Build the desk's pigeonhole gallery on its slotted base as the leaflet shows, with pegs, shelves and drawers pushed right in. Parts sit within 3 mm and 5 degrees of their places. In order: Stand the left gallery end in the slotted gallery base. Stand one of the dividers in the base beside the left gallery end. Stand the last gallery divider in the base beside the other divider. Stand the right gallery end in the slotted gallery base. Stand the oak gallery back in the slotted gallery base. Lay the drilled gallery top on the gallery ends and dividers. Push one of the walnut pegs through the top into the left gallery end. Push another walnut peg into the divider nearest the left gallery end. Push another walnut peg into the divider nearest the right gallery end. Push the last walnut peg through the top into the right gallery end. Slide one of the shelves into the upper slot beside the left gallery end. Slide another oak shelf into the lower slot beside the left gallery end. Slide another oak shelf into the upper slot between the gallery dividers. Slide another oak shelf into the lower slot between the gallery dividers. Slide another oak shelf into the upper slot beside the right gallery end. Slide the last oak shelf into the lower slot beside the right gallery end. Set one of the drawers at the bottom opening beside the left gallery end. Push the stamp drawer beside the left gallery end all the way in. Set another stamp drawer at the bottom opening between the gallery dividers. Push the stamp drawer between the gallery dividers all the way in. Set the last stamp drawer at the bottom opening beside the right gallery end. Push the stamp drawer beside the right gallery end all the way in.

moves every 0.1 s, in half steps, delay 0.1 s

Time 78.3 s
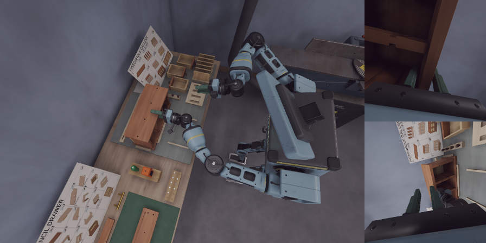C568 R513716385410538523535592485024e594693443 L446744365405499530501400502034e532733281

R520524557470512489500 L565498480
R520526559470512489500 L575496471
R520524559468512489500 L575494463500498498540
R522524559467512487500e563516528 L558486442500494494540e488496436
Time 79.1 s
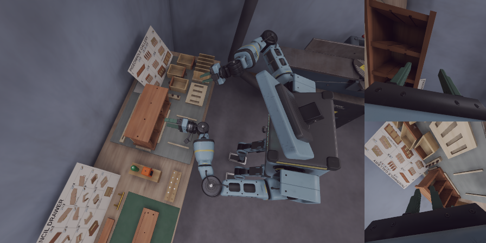C568 R522727411422561515541568439024e620703456 L468740344403506525494400502077e527731254

R520524557467512487500 L494468396499488486500e505472416
R522524557468512489500 L494470396499490486500e509472418
R522522557470512489500 L494466394499488486500e515470419
R522524557470512489500 L494470394497488486500e519472421
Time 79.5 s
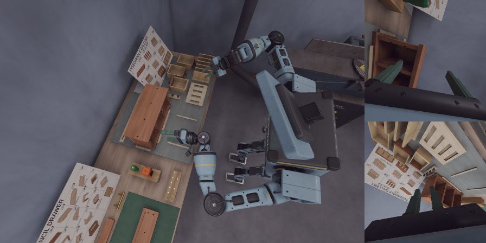C568 R528733426430571504539543419024e635707459 L467733318403518516482402502110e529724230

R520524557468512489500 L496468396497490486500e523472425
R520524557467512487500 L496472396499488486500e529474423
R520518555469512487500 L496466394499488486500e533470429
R518520549472512489500 L496470396497488486500e535472433
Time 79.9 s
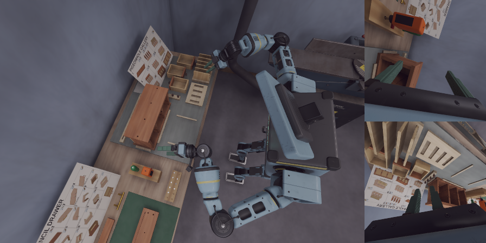C568 R532737437436576494535522409024e641709459 L466727298404527508473404502110e533719218

R516518543476510491500 L496470396497490486500
R511512532484506495500 L496470396499490486500
R507506518490504496500 L498468398499488486500
R502502508 L498474406500490488500
